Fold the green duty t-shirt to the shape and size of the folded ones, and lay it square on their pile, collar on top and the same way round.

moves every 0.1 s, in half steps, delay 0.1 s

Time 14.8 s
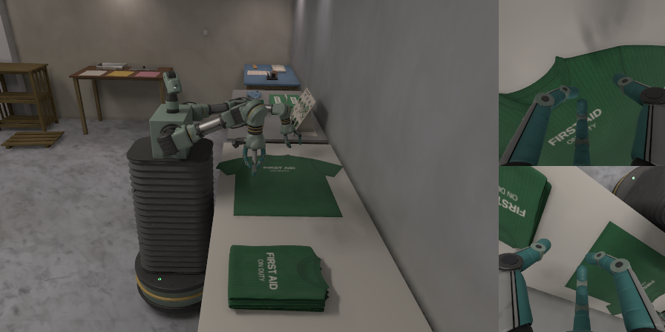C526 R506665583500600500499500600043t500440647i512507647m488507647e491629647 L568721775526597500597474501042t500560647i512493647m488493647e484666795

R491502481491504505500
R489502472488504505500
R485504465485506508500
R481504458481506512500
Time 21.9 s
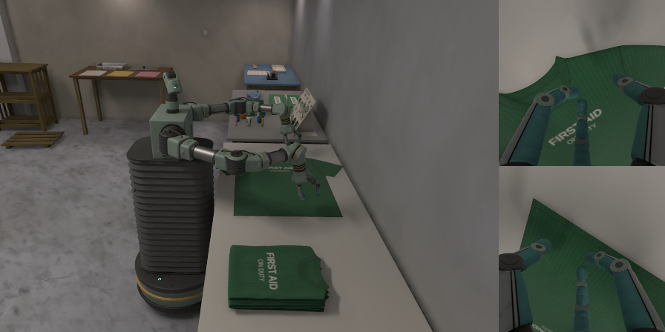C526 R570721618526597500403526499043t500440647i512507647m488507647e487667596 L568721775526597500597474501042t500560647i512493647m488493647e484666795

R496496498
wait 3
R500502500 L500502500
R506508500 L506508500
R511516501 L510516499
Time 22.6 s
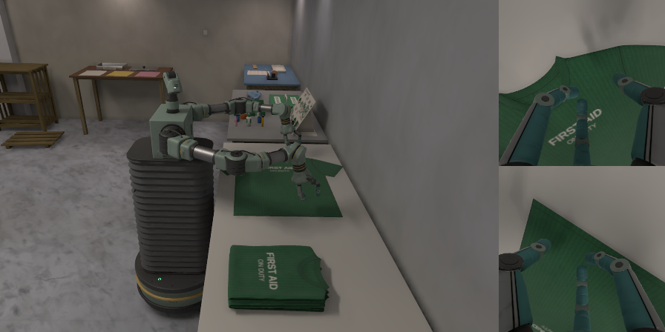C526 R570721618526597500403526499043t500440647i512507647m488507647e487668597 L568721775526597500597474501042t500560647i512493647m488493647e484666795

R516522499 L516522499
R518530500 L518528500
R520536501 L521534500
R520540501 L520540498
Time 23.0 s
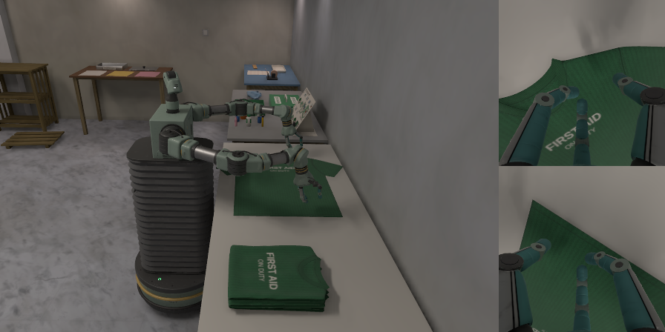C526 R573725618525597500403525499043t500440647i512507647m488507647e489670601 L571725775526597500597474501042t500560647i512493647m488493647e487669791

R517542501 L518542500
R513544499 L514542501501500499500
R511542501 L510544499
R507538499 L507540499
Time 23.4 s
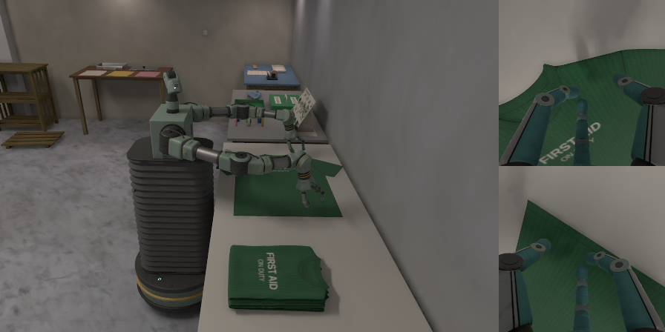C526 R576733618525597500403525499043t500440647i512507647m488507647e491674607 L574732775526597500597474501042t500560647i512493647m488493647e489673785

R503536500 L503536500
R500528500 L500528500
R499520501 L497520500
R496512501 L497510500
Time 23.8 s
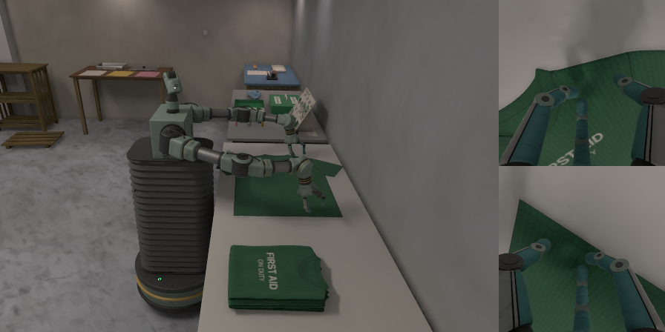C526 R578739618526597500403526499043t500440647i512507647m488507647e492677610 L576739775526597500597474501042t500560647i512493647m488493647e490676782

hold
hold
hold
hold
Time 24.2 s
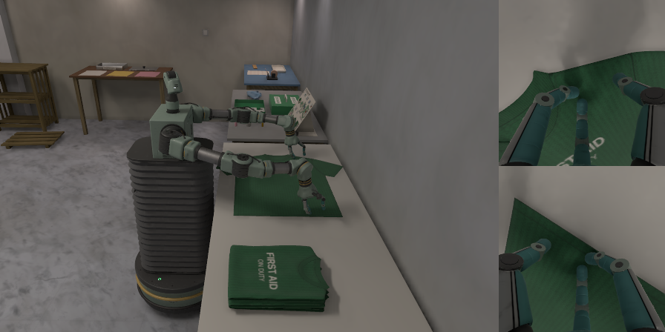C526 R578740618526597500403526499043t500440647i512507647m488507647e492677610 L576740775526597500597474501042t500560647i512493647m488493647e490676782

hold
hold
R493494501 L493496498
hold
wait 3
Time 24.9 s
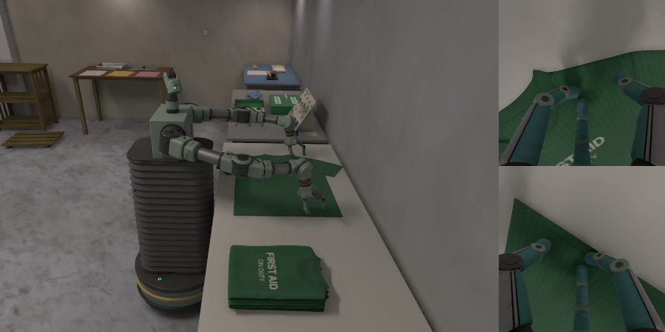C526 R578740618526597500403526499043t500440647i512507647m488507647e492677610 L576740775526597500597474501042t500560647i512493647m488493647e490676782

R494498502 L494498500
R494500502 L494500500
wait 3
R494498500 L494498500
R494500500 L494500500
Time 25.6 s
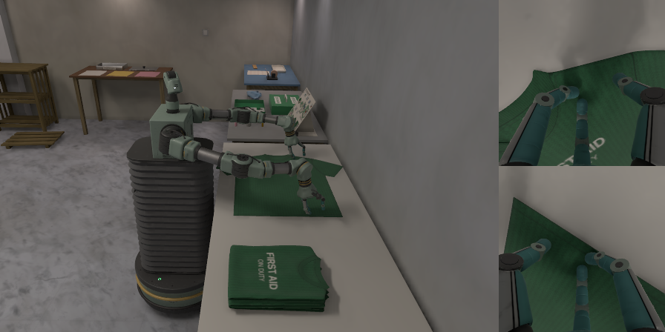C526 R578740618526597500403526499043t500440647i512507647m488507647e492677610 L576740775526597500597474501042t500560647i512493647m488493647e490677782

hold
hold
hold
R494498500 L494500500
R493500501
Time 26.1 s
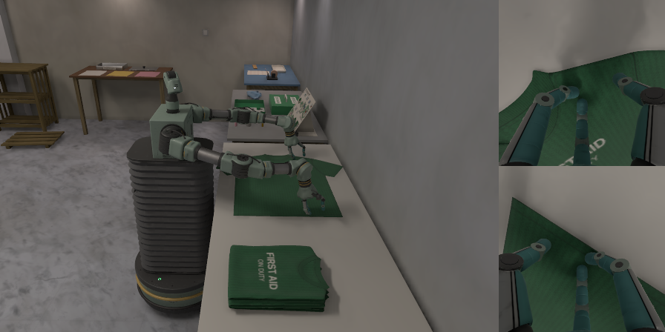C526 R578741618526597500403526499043t500440647i512507647m488507647e492678610 L576741775526597500597474501042t500560647i512493647m488493647e490677782

L494500500
hold
R496498501
hold
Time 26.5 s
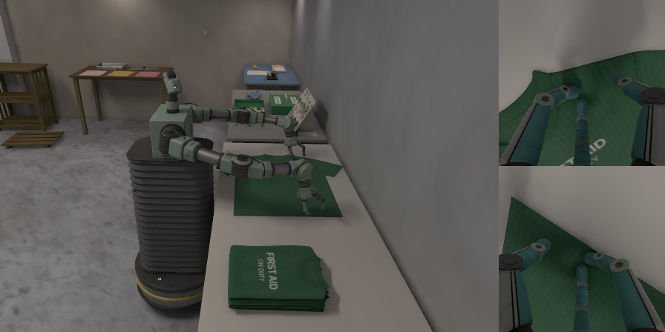C526 R578741618526597500403526499043t500440647i512507647m488507647e492678610 L576741775526597500597474501042t500560647i512494647m488494647e490677782

R496498501
hold
L496498498
R494500500 L496500498
L496502498
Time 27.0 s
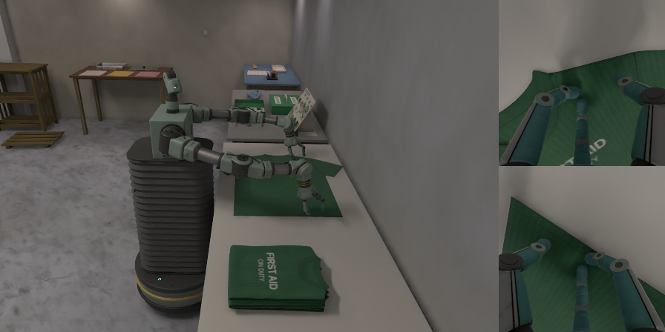C526 R578741618526597500403526499043t500440647i512507647m488507647e492678610 L576741775526597500597474501042t500560647i512494647m488494647e490677782

hold
R496500501
Li500499500m500499500
R496500501
hold
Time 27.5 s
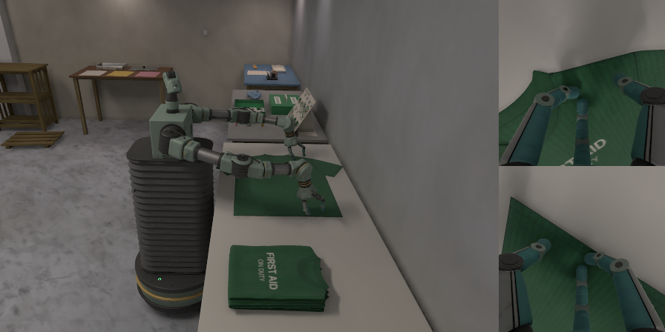C526 R578741618526597500403526499042t500440647i512507646m488507646e492678610 L576741775526597500597474501041t500560647i511494646m489494646e490677782

hold
L494502500
L494504500
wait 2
R493500501 L493502501500500503500
R490500501500498503500 L490502501
R487500501501498504500 L487502501500500506500
R484500501501500507500 L484500501500500506500
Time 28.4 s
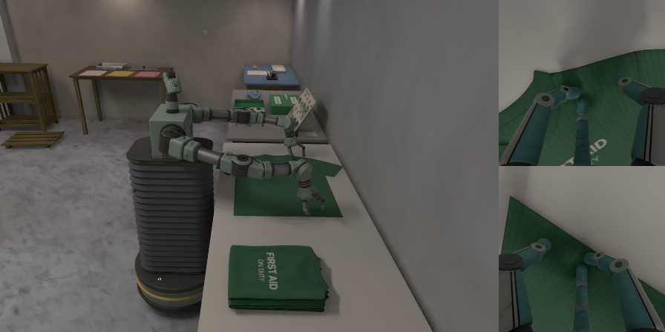C526 R577741618525597500403525498041t500440647i511506646m488506646e492678610 L575742775525597500597475501040t500560647i511495646m489495646e490677781

R480500502500500508500 L479500500500500508500
R477500502501500510500 L476500500501500510500
R474500501499500511500 L474500501501500513500
R474500501499500511500 L473500500501500513500
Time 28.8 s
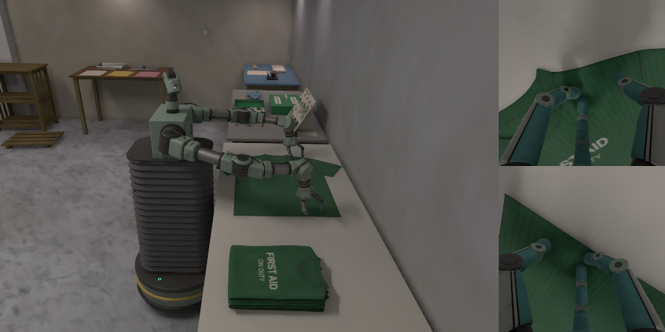C526 R575742618520598500402520499041t500440647i511506646m489505646e492678611 L572742775520598500598480501039t500560647i511495646m489495646e490677781

R472500501499500511500 L473500500501500513500
R473500500501500513500 L473500500499500511500
R473500500501500513500 L473500500499500511500
R474500501501500513500 L474500501499500511500
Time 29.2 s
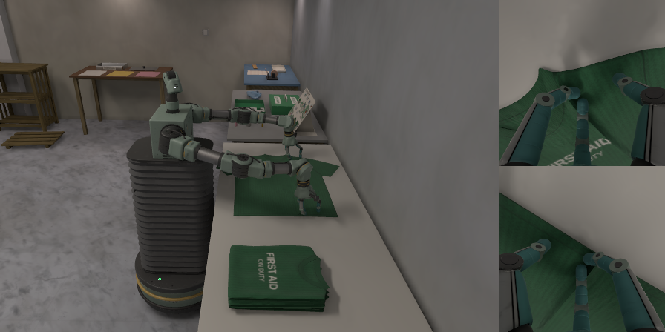C526 R571742618514599500401514499041t500440647i511505646m489505646e492677611 L569742775514599500599486501040t500560647i511495646m489495646e490677781

R472500501499500511500 L474500501501500513500
R473500503499500511500 L473500500501500513500
R472500501499500511500 L472500501501500513500
R473500500501500513500 L472500501501500513500
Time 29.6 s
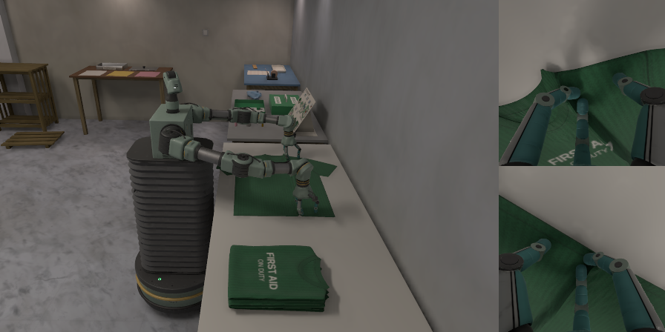C526 R568742618507600500400507499041t500440647i511505646m489505646e493677611 L566742775507600500600493501040t500560647i511495646m489495646e491676780

R474500501499500511500 L474500501501500510500
R477500502501500510500 L476500500501500510500
R480500502500500508500 L480500499
R483500502 L483500499501500507500
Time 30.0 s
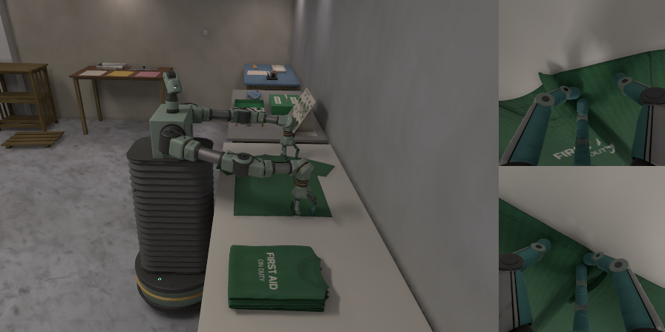C526 R565742618502600500400502499041t500440647i511506646m489505646e493677613 L563742775502600500600498501040t500560647i511495646m489495646e491676779

L487500501
hold
hold
hold
